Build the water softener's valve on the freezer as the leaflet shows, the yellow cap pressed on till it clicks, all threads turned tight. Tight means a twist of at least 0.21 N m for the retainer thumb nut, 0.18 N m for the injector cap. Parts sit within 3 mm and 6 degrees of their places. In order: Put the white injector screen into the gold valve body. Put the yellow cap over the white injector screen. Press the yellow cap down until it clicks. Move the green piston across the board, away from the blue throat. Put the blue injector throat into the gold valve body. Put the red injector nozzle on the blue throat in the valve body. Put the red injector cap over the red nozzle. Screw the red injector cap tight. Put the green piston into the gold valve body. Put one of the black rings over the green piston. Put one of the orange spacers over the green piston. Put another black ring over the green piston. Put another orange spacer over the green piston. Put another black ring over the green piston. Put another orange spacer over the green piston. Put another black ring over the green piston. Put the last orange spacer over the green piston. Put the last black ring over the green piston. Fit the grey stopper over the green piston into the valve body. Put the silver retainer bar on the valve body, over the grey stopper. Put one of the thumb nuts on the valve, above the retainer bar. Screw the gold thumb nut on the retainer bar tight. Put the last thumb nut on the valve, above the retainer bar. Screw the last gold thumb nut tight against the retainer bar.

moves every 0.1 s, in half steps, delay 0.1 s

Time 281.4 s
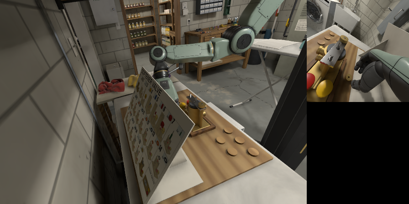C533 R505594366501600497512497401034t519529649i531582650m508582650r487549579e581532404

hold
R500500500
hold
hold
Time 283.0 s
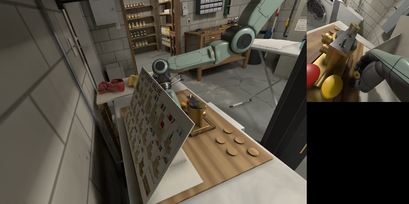C533 R507607365501600497514497401034t519529649i531582650m508582650r487549579e581532404

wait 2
Rt500503500i500499500m500498500
R500502500t500506500i500496500m500495500
hold
R500502500t500506500i500496500m500495500
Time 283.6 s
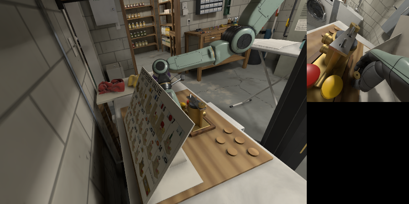C533 R507607365500600498514498401029t519531649i531580650m508579650r487549579e581532404

Rt500506499i500496500m500495500
Rt500506499i500496500m500495500
Rt500502499i500496500m499500500
Ri500495500m500501499
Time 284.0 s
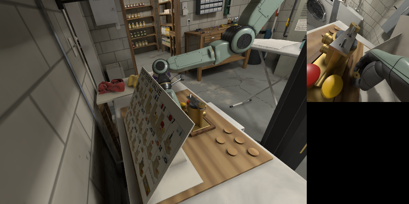C533 R507607365500600498514498401021t519535649i531575650m508575650r487549579e581532404

Rt500503499i500499500m500498499
Rt501509498i499498499m500495499r500500499
Rt501514497i499497498m500493498r500500496
R500500500t501515496i499495498
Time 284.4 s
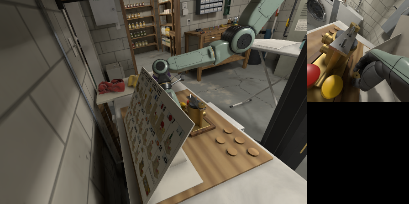C533 R507607365500600498514498401020t519535649i531574650m508575650r487549579e581532404

R500494500m500494498r500500496
R500472500r500500497
R503446501r500500497
R506430504t501512497m499492497r500501497
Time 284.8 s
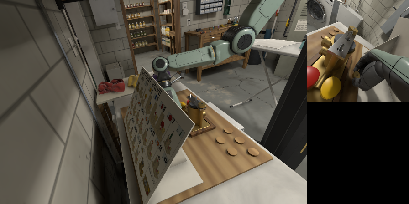C533 R507603365500600498514497401018t519537648i531574649m508575650r487549574e582533404

R511426509500502500500
R514438510500512500500r500501497
R514454510499524498500
R522458514499532498500m500493497r500501497
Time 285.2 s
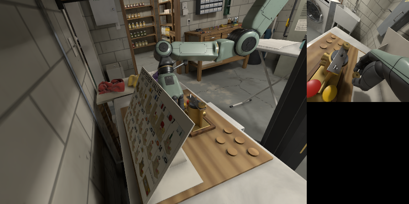C533 R510588367499600497507498400018t519537648i531574649m508575650r487550570e587536405

R527454518500534500500
R530452519500536500500
R532450521499536498500r500501499
R532448521499536498500
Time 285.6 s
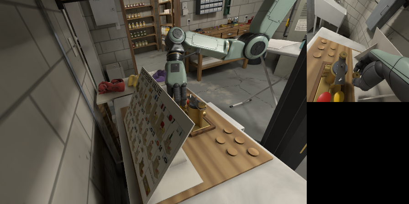C533 R516578371499600497480497402018t519536648i531574649m508574650r487551568e599542407

R530448519502536499500
R530450519502534499500
R530452519499534498500
R525462517499534498500
